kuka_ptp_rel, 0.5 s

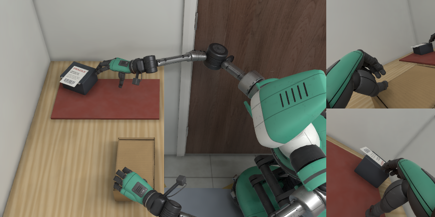R joints 139 66 -96 82 44 -59 56, 783 -505 901, 42 -26 -87, 74 -45 50, 96, tips 15 -11 123, 21 105 124, 4 105 125, -13 105 122, -27 100 105. L joints 108 20 -39 57 101 -53 -21, 813 25 947, 17 -72 -67, -61 45 -65, 13, tips 15 -33 125, 21 -61 125, 4 -60 126, -13 -61 122, -28 -63 109. Torso joints 23. Base. Camera 885 689 2024, -19 -64 -75, -96 28 0

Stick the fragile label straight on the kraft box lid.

R: PTP_REL {A1 -1.78, A2 -3.71, A3 -2.08, A4 -2.61, A5 -11.05, A6 5.45, A7 9.39}
R: GRIP(58.3)
R: SET_thumb({thumb_x 0.2, thumb_y 23.9, thumb_z 1.9})
R: SET_index({index_x 0.3, index_y -26.5, index_z 0.9})
R: SET_middle({middle_x 0.0, middle_y -22.3, middle_z 0.1})
R: SET_ring({ring_x 0.2, ring_y -22.8, ring_z 0.7})
R: SET_little({little_x 0.8, little_y -19.5, little_z 6.9})
L: PTP_REL {A1 -0.22, A2 -0.12, A3 0.03, A4 -0.29, A5 0.10, A6 0.01, A7 -0.34}
SET_torso({t1 1.0})
